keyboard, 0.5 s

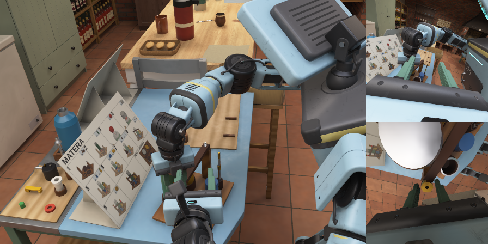R -76 725 728, 0 100 0, 96 0 28, 37. L -14 525 553, 5 7 100, 100 -5 -5, 57. Base. Camera 909, -4 57 82, 100 8 0

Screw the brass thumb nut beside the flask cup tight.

R> q56
